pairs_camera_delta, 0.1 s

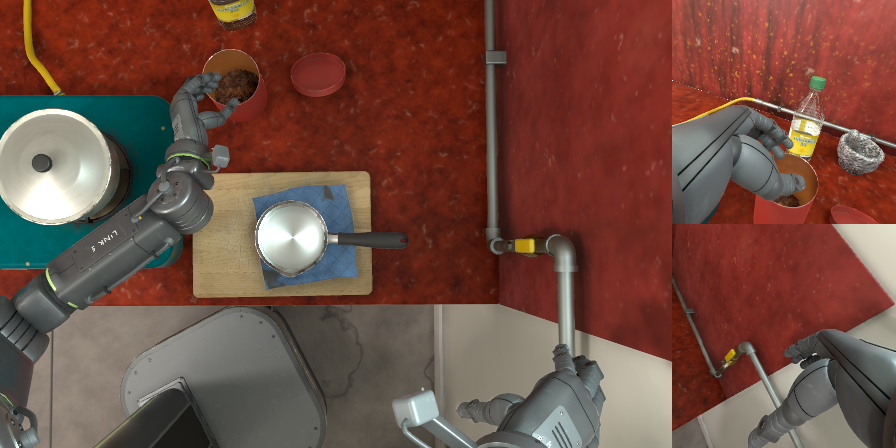R 158 139 500, -1 4 100, 88 -47 3, 81, tips 13 -10 103, 18 89 104, 3 90 105, -11 90 102, -24 88 86. L -173 -201 876, 54 -54 64, 66 75 8, 29, tips 12 -18 105, 19 -61 107, 3 -58 106, -10 -59 102, -25 -62 93. Camera 1700, 1 -4 -100

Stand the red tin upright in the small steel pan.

R: position x=+0 y=+0 z=+0 rotation rx=+0.1 ry=+0.0 rz=+0.0 | L: position x=-2 y=+2 z=+5 rotation rx=+0.4 ry=-8.8 rz=+6.9 grip=+7 thumb thumb_x=+0 thumb_y=+3 thumb_z=+0 index index_x=-1 index_y=-3 index_z=-1 middle middle_x=+0 middle_y=-6 middle_z=-1 ring ring_x=+0 ring_y=-5 ring_z=+0 little little_x=+1 little_y=-4 little_z=-1
